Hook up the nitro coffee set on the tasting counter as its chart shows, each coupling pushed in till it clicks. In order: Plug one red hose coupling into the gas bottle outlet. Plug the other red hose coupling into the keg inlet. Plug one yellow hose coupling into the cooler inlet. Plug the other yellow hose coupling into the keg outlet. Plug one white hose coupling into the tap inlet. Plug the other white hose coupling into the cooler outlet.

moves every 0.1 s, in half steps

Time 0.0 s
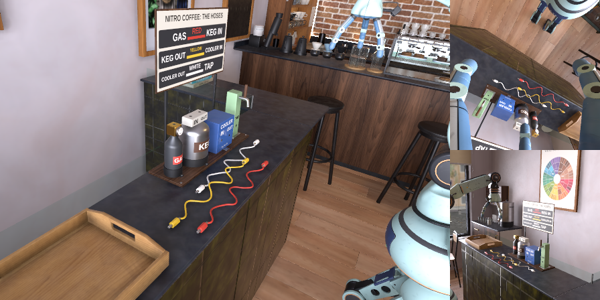C528 R608536513500600500453500412142t500418647i571541647m429541647e666511462

Rt500501500i499499500m501499500
Rt500503500i495497501m505497501
Rt500521506i479488506m521488506
Rt500524506i479488505m521488505
Rt500522505i479488504m521488504
Rt500513501i479488501m521488501
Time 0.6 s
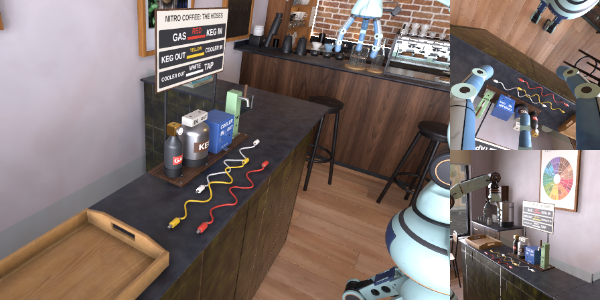C528 R608536513500600500453500412099t500442653i550528652m450528652e666511462

Rt500508499i479488499m521488499
Rt500507499i479488498m521488498
Rt500509498i482490497m518490497
Rt500512497i484491497m516491497
Rt500512495i485491496m515491496
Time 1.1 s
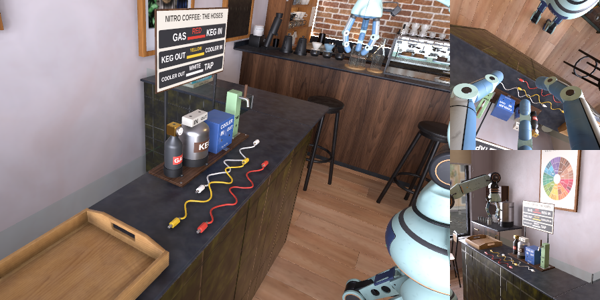C528 R608536513500600500453500412045t500457651i521512650m479512650e666511462

Rt500509496i488493497m512493497
hold
hold
B504502500
B515507500
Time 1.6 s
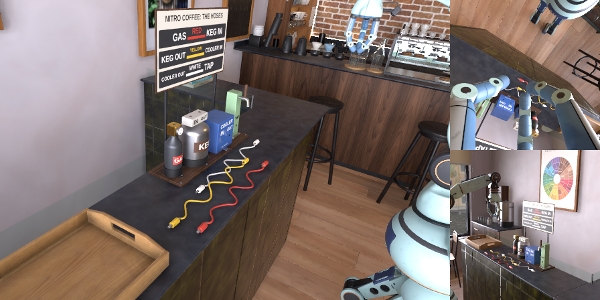C528 R608536513500600500453500412021t500466647i509505647m491505647e666511462

B529514500
B541520500
B548524500
B550524500
B546522500
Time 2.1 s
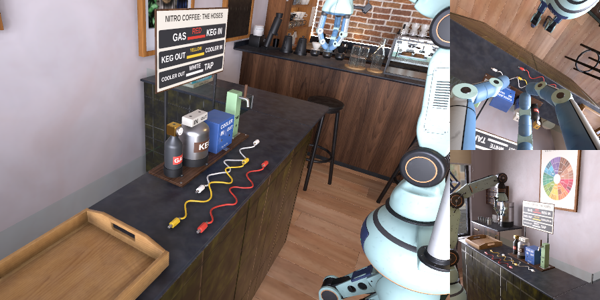C528 R583536513500600500453500412020t500466647i509505647m491505647e642511463

B539518500
B528513501
B513507501
hold
hold
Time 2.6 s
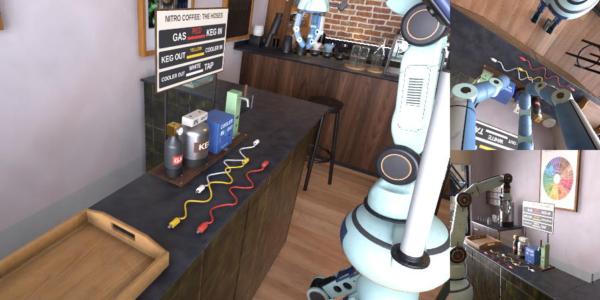C528 R568536514501600500453500412020t500466647i509505647m491505647e627511463

hold
hold
hold
hold
hold
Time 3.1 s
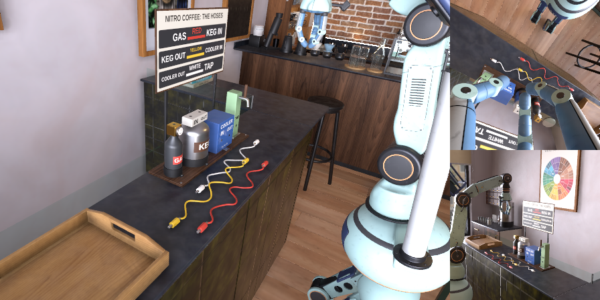C528 R570536514500600500453500412020t500466647i509505647m491505647e628511463

hold
hold
R498508499502504501500
R496520499504512501500
R491542495505524504500
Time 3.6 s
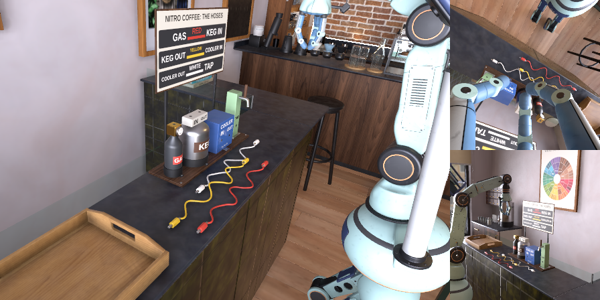C528 R569538514500600501450501414020t500466647i509505647m491505647e629511462

R485564494509538506500
R479586494511548507500
R475602493512552508500
R474610491512552508500
R474612491512552508500
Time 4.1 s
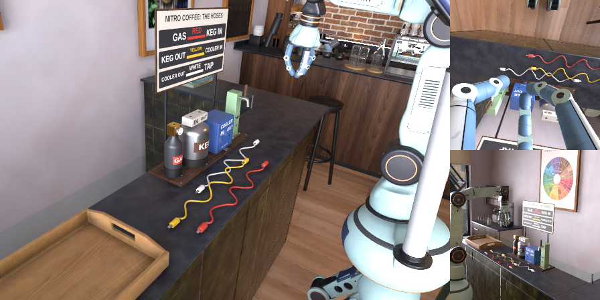C528 R563563512497599512418505444020t500466647i509505647m491505647e636510457

R474612491512550508500
R473612493512548509500
R473612493512548509500
R475610491511548507500
R475612491511546507500
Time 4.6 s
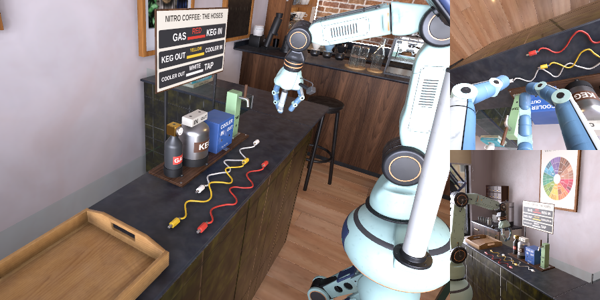C528 R556593511500597524401503488020t500466647i509505647m491505647e632510461

R475616493511546507500
R475614493511546507500
R477612494511544507500
R479604494509538506500
R483594495507534506500
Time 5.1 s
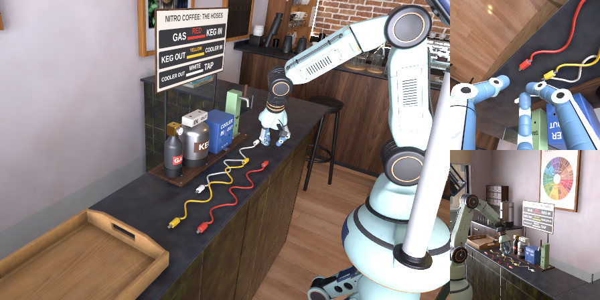C528 R550624510507594533404497529020t500466647i509505647m491505647e612515467

R489580495505524505500
R494562498503514503500
R498540499501506502500
R498524499501502502500
R500510500
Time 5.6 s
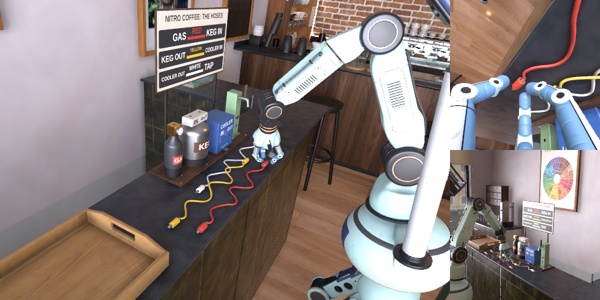C528 R548639509509593535409493541020t500466647i509505647m491505647e601520470

hold
R500500500
hold
hold
R500504508
R499508520
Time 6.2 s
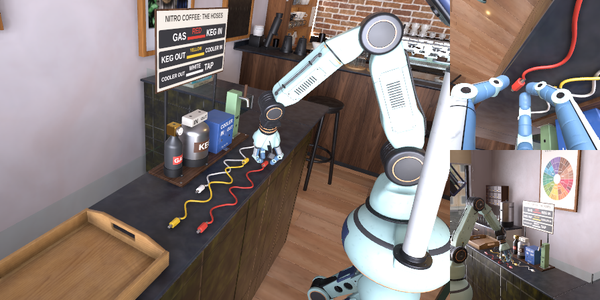C528 R548640510508593535409493541020t500466647i509505647m491505647e601520471

R500518529
R500526531
R499532525
R500532515
R500524506
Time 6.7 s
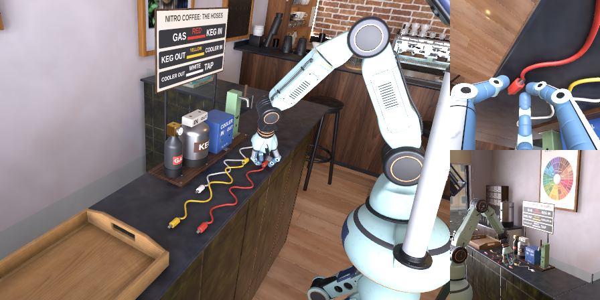C528 R548647516509593535409493541020t500466647i509505647m491505647e596523475

R499514502
R500506500
hold
hold
Rt500505500i495497500m505497500
R500502500
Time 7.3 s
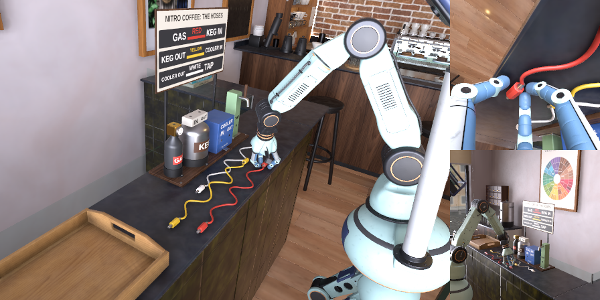C528 R548649517509593535409493541019t500467647i508505647m492505647e594524475

R500504500t500505500
Rt500505500
Rt500505500
Rt500505500
R498504501500500500500t500504499i493496496m509496496
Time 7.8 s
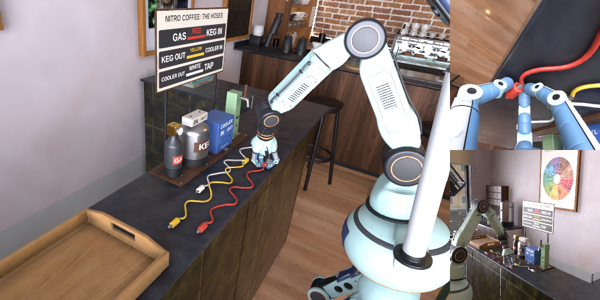C528 R548649516509593535409493541012t500473647i506503648m493503648e594524475

R498504501t500514494i481489487m520489486
Rt500523489i471484476m530484475
Rt500525487i468483471m533483470
Rm533483471
hold
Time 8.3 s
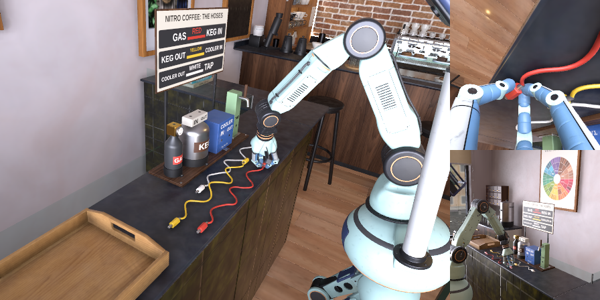C528 R548649517509593535409493541007t500475645i504500647m494502647e594524475

Rt500523489
hold
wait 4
R498488499
R494474498498500501500
R481452495488500507500t500518492i474487479m527486478
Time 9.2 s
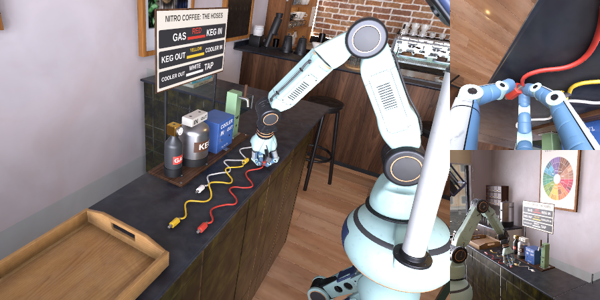C528 R547646516508594534409493541007t500476645i504501647m494502647e596523475

R465432491477500515500t500516494i476488482m525487481
R447420488468500520500t500517493i475488480m526486479
R432418483461498522500t500520491i472486477m529484476
R422420481458498526500t500523489i470485473m532483472
R417422477457498528500t500524488i469484472m533483471
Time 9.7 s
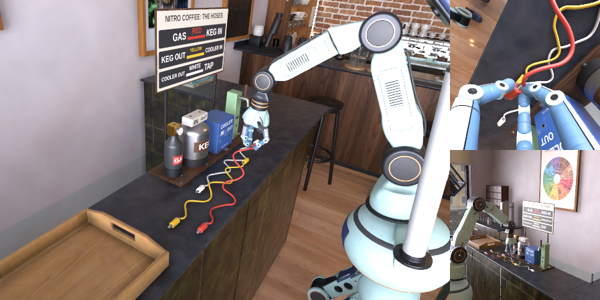C528 R531626511490599504410489543007t500475646i504500647m494502647e604519475

R417428477457498528500
R415432477457498528500
R413436476457498528500
R410438473455496527500
R408440473453496529500
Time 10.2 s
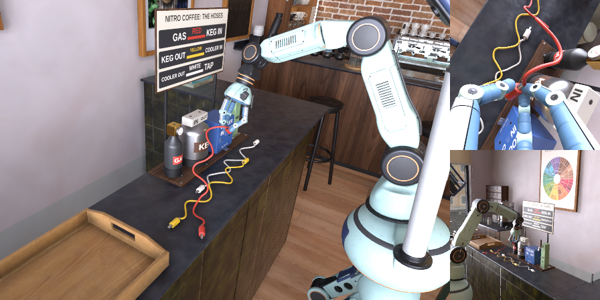C528 R507606503466588466413484546007t500476645i504500647m494502647e598524481

R408444473455498529500
R408448473453498529500
R406452472452498530500
R410460473452500530500
R420468476455500527500
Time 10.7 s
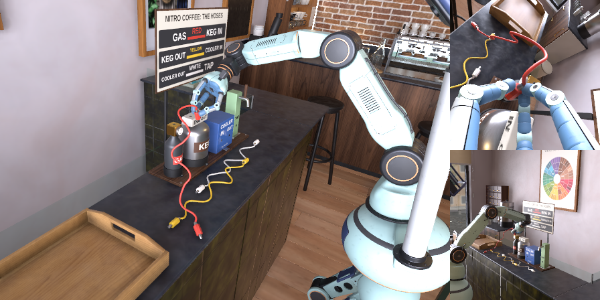C528 R481591495448555435416482551007t500476645i504500647m494502647e585536490

R435480480463498523500
R452494485472500519500
R470504490482500512500
R483510493
R493508496496500501500
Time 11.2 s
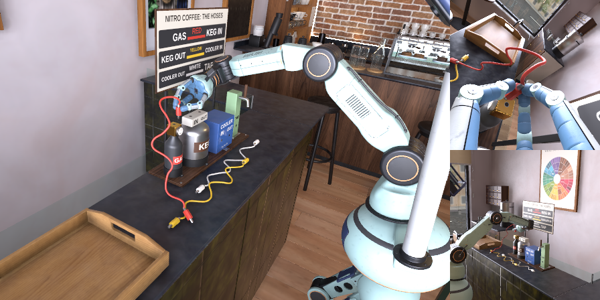C528 R469588491443532424418482554007t500476645i504500647m494502647e577547494

hold
hold
hold
hold
hold
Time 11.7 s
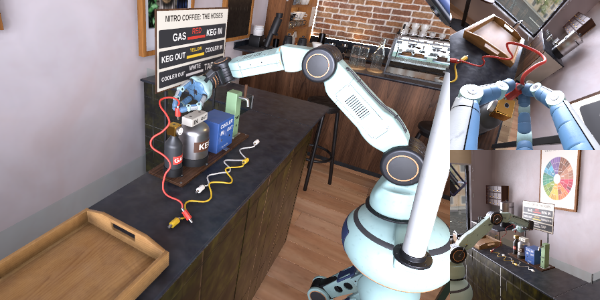C528 R469588491443531424418482555007t500476645i504500647m494502647e576547494

hold
hold
R497502503
R492506506
R487512509498500501500
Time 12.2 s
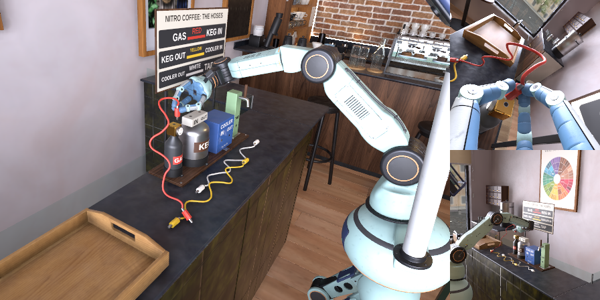C528 R468589491443531424418482555007t500476645i504500647m494502647e575548495

R485514508496500501500
R488514507
R495512503t500521490i471486475m530484474
R498514499t500516494i477489482m525487481
R500514500
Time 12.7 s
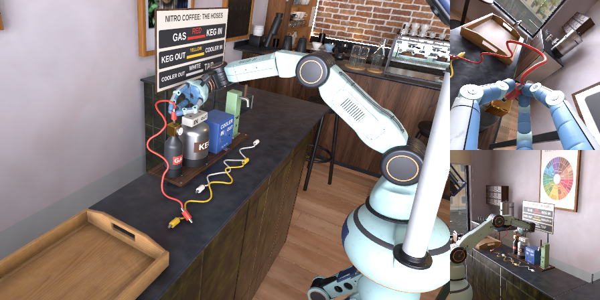C528 R466593493443530424418483555007t500476645i504501647m494502647e573553496

R500516500t500516493
R500514500
R500510500t500518492i475488480m527486479
Rt500520491i472486477m529484476
Rt500522489i470485473m531483472
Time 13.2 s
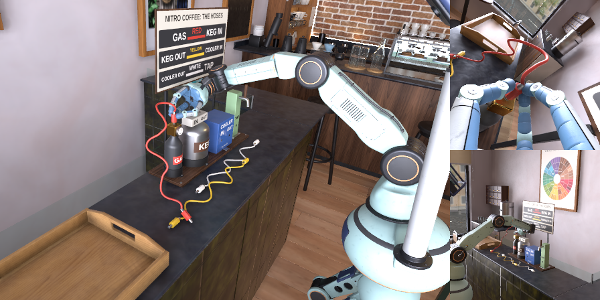C528 R466595493443529424418483555007t500475646i505501647m495502647e573553497

Rt500524489i469484472m532482471
hold
R498510499
R498516499
R499520502
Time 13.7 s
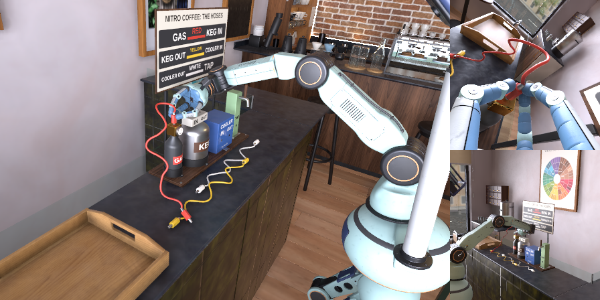C528 R466595493443529423418483555007t500476645i505501647m495502647e572554497

R499522502
R498524499
R496526499
hold
R498518501501502498500t500523488
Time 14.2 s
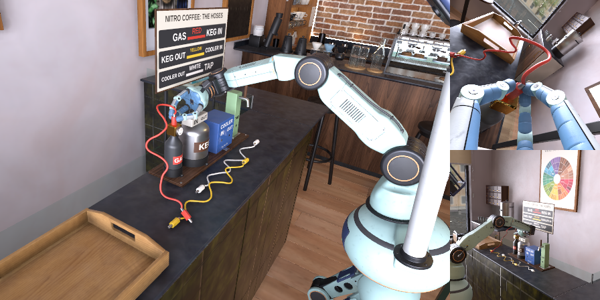C528 R466597493443529423418483555007t500476645i506501647m496503647e572554497

R496514501
R496508501
R496502501
R496498499
R498496499
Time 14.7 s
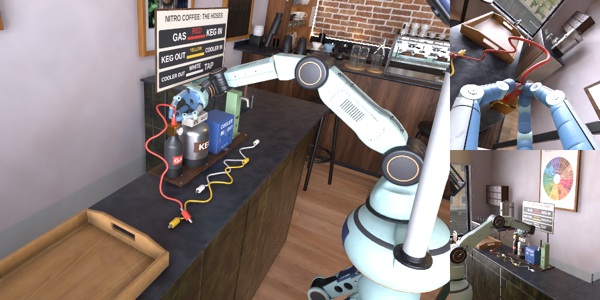C528 R466597493442529424418484556007t500476645i505500647m495502647e573554497

hold
hold
Rt500500498i487495491m512494492
Rt500486499i504505500m497502500
Rm498502500
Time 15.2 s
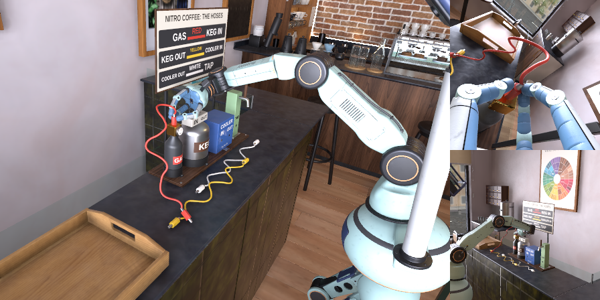C528 R466596493442529424419483556011t500471645i505500646m493502647e573553497

R500500500t500485499m500501500
Rt500497502m500501500
Rt500504502m500501499
Rm499501499
hold
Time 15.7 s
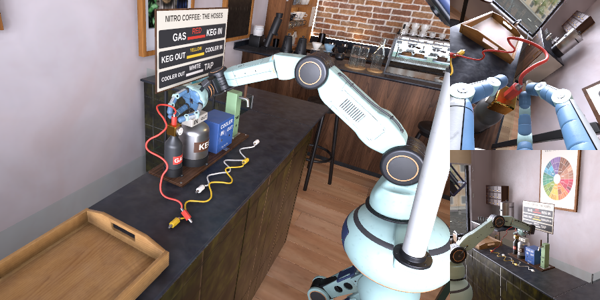C528 R466596493442529424419484556020t500464646i508505647m492504647e573553497

Rt500502500m499501500
hold
hold
R506498510
R511496522
R520494541
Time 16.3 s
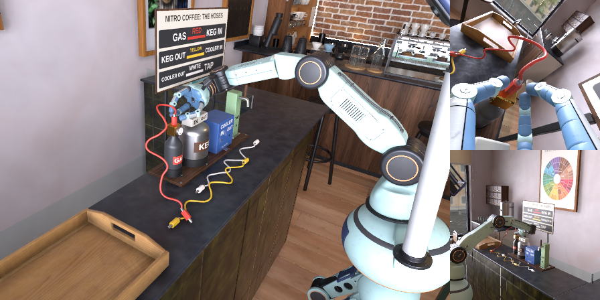C528 R467596496442529424419484556020t500466646i508505647m492505647e573553498

R529492560
R533488575
R534486582501500498500
R529486560505508483500
R522488527508518465500
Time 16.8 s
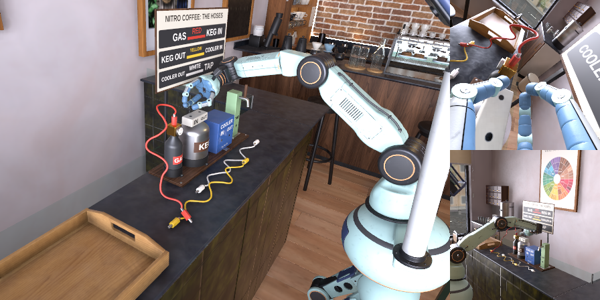C528 R476593514442536427420490559020t500466646i508505647m491505647e577555505

R521484491513524454500
R524486467516528448500
R526484449519530447500
R527484439521532448500
R526488428522532450500
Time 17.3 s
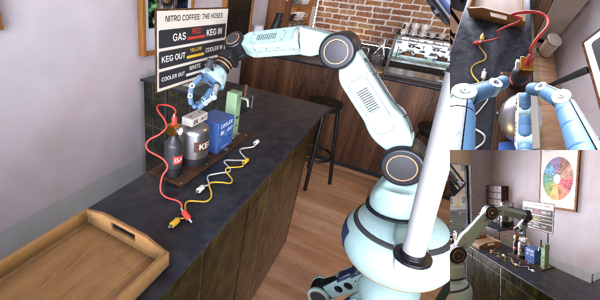C528 R483590503451572451441513579020t500466646i508505647m491505647e586536490

R526490420523532452500
R526494412525534453500
R524500405527538455500
R519508401528538460500
R516518397528540464500
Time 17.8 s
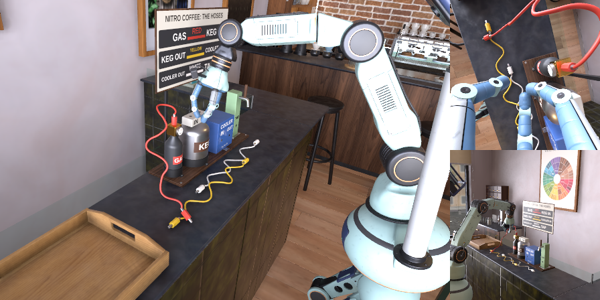C528 R490592478475596485477509597020t500466646i508505647m491505647e590526471

R511530393529544471500
R504544387527546476500
R497558389523546484500
R489570395521546491500
R482580406515546498500
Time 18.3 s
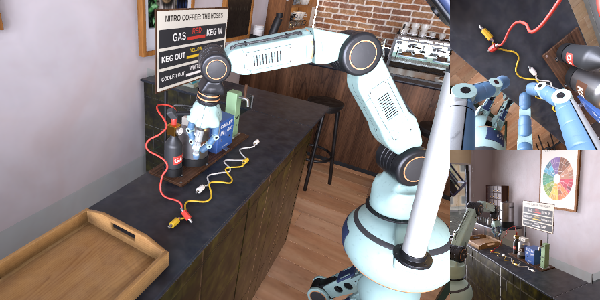C528 R490607450491598515520487597020t500466646i508505647m491505647e581531455

R478586415509546505500
R479590426506542510500
R479582440500536515500
R484574458498526514500
R489560472497516510500
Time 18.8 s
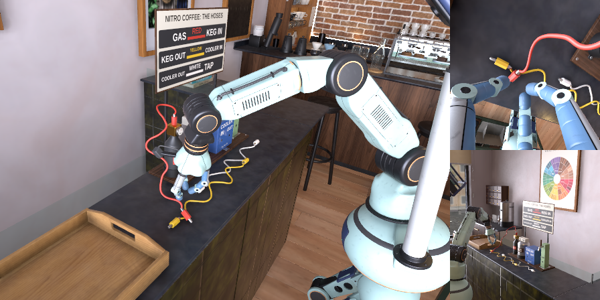C528 R484629434488597522551487585020t500466646i508505647m491505647e571542444

R494540486499508504500
R497524495
R501512498
hold
R500500500
hold
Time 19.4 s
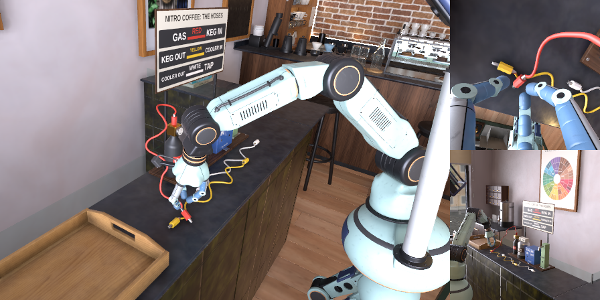C528 R483633432488597522553488584020t500466646i508505647m491505647e569544442

hold
R505508504499500502500
R512516508
R517528513499502502500
R514536516
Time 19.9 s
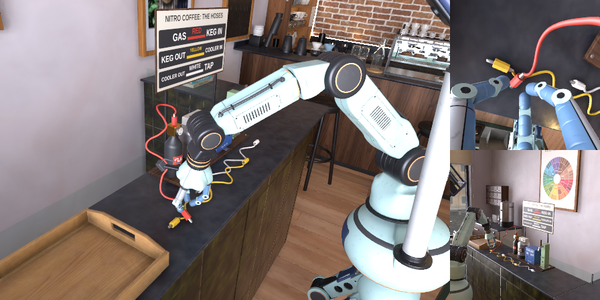C528 R486638434487597521554489583020t500466646i508505647m491505647e570543443

R505538518
R498534516
R495524509
R495514505
hold
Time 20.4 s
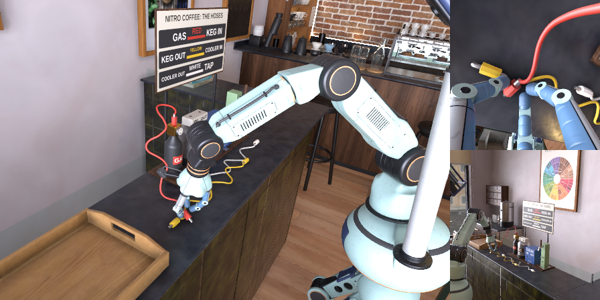C528 R485645437487597521554489583020t500466646i508505647m491505647e568545444

R500502500
R500500500
hold
hold
R500502500t500504500i496497500m505497500
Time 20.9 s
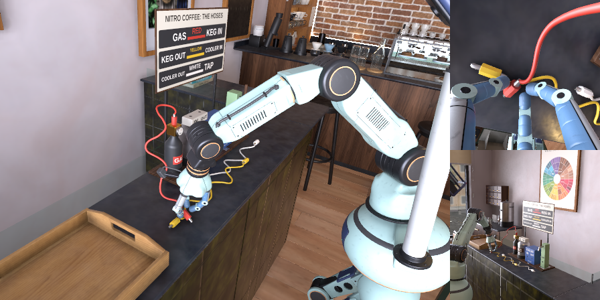C528 R485645437487597521554489583020t500466646i508505647m492505647e568545444

R498504501
R498504501t500504500i496497500
Rt500504500
Rt500504500
Rt500504500
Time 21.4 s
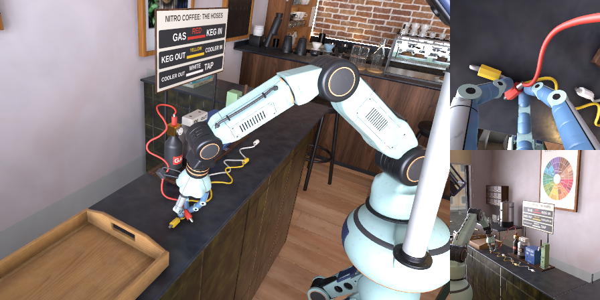C528 R485646438487597521554489583012t500472647i507503648m493503648e568546444

Rt500509497i486493491m515492491
Rt500518493i474486481m526486481
Rt500525488i467482471m534481470
Rt500525488
Rt500522489i470485475m530484474
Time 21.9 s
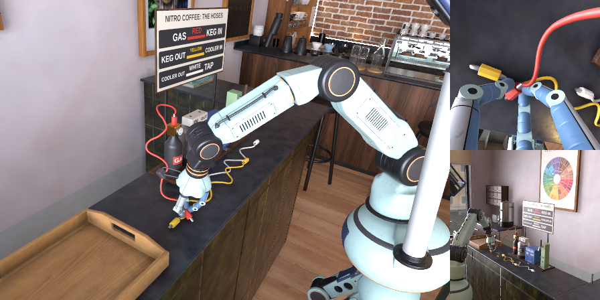C528 R485646438487597521554489583008t500474646i505500647m495501647e568546444

Rt500517493i475489482m525487481
hold
R500494500
R501486502499500502500
R500468508498498508500
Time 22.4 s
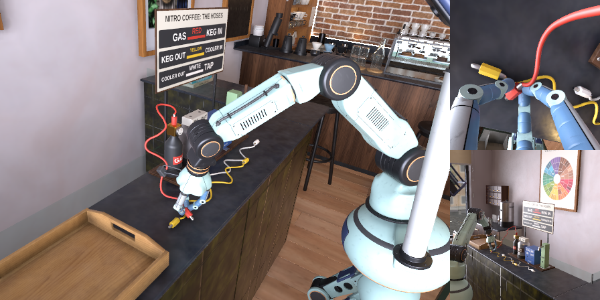C528 R485643438486597521554490583008t500474646i506501647m495502647e568545445

R499448518496494514500
R502428532495488519500
R501412548495482528500
R500402562497480534500
R498398574498480539500
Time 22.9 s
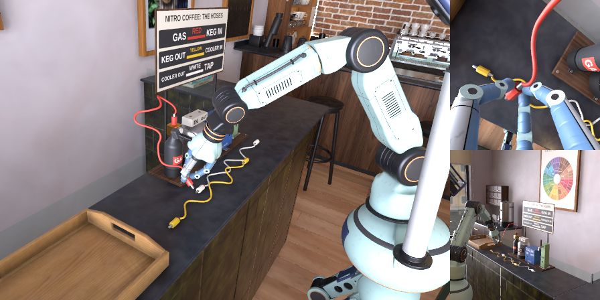C528 R484621450460590514542505591008t500474646i506501647m495502647e584529453

R499400581501480542500
R499406587507482543500
R499414589511484542500
R497420595513484543500
R496440582513488535500
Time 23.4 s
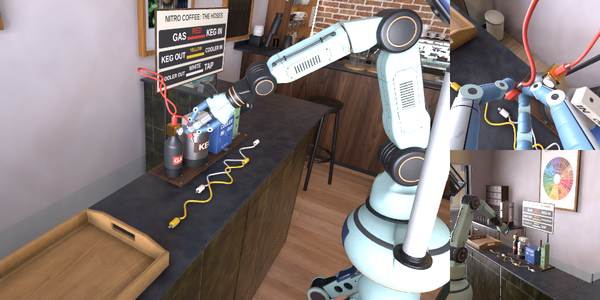C528 R483597474426566510523511597008t500474646i506501647m495502647e606517463

R498466551511494522500
R497482532506496514500
R497486526506498510500
R498488524504498509500
R499488527506498510500
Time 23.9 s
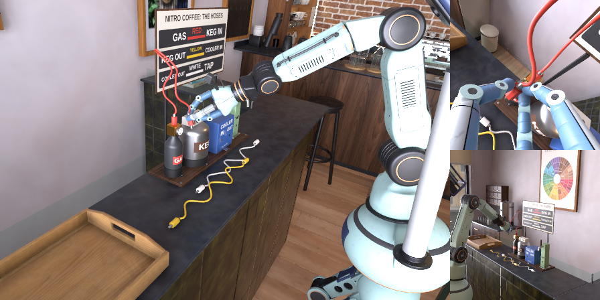C528 R482592482418556511518507598008t500474646i506501647m495502647e609516465

R498486531508500510500
R498486529508500510500
R499488525506500510500
R498488537508498515500
R498484568518494524500
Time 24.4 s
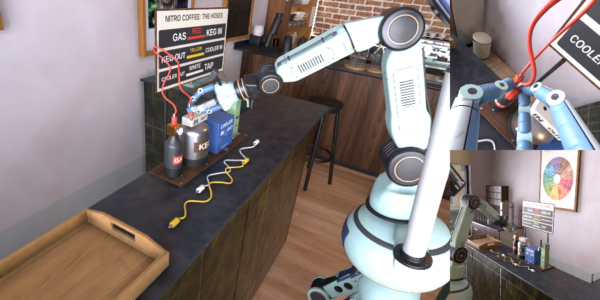C528 R482588492411545513515501599008t500474646i506501647m495502647e610516466

R497486588525492530500
R496496584526494528500t500518492i473487480m526486479
R498510562519496520500t500521490i471486476m529484475
R499514533510498509500
R498514514t500517493i475488482m525487481
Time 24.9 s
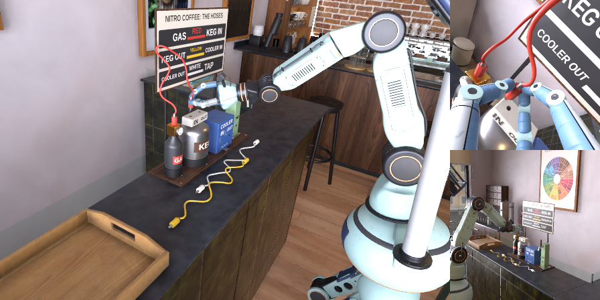C528 R481588508405527514511487599008t500475646i505500647m495502647e604519472

hold
hold
R500500500i475488481
hold
hold
